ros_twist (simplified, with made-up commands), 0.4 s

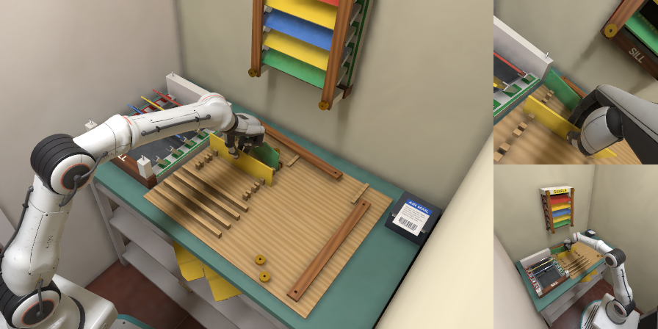R 753 -218 90, 0 0 -100, 97 -25 0, 13, tips 21 50 176, 33 83 178, 9 83 178, -14 57 93, -30 56 85. Base. Camera -129 -638 1034, 64 28 -72, 42 -91 2

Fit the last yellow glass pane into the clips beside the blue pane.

twist: {linear: {x: 0.001, y: 0.000, z: -0.019}, angular: {x: 0.00, y: 0.00, z: 0.00}}
gripper: {position: 0.012}
thumb: {thumb_x: 0.000, thumb_y: 0.000, thumb_z: 0.000}
index: {index_x: 0.000, index_y: -0.002, index_z: 0.000}
middle: {middle_x: 0.000, middle_y: -0.003, middle_z: 0.000}
ring: {ring_x: 0.000, ring_y: 0.000, ring_z: 0.000}
little: {little_x: 0.000, little_y: 0.000, little_z: 0.000}
cmd_vel: {linear: {x: 0.000, y: 0.000}, angular: {z: 0.000}}
